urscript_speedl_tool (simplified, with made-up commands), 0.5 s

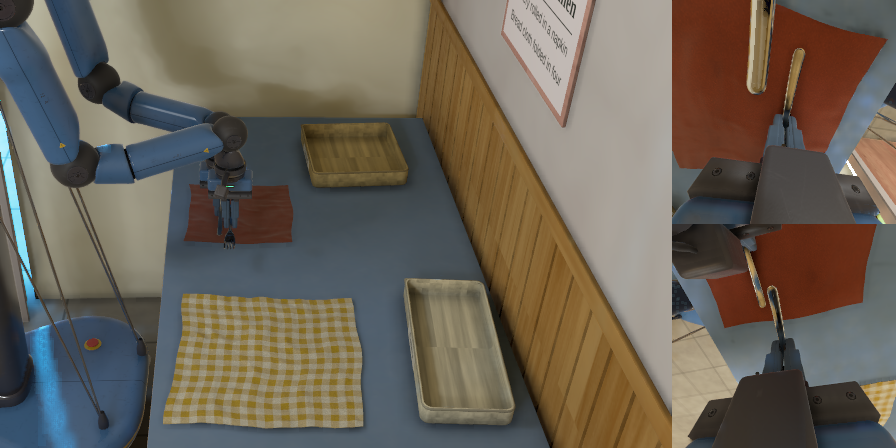R -169 1122 1613, 0 100 0, 100 0 7, 7. L -207 1186 1752, 0 100 0, -100 0 -8, 7. Base. Camera 1201, 4 57 82, 100 -6 0

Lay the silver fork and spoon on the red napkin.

right: speedl(in_tool([0.000, 0.001, 0.000, 0.00, 0.00, 0.00]), a=5)
right: rq_move(255)
left: speedl(in_tool([0.000, -0.001, 0.001, 0.00, 0.00, 0.00]), a=5)
left: rq_move(191)
set_base([0.000, 0.000, 0.000])
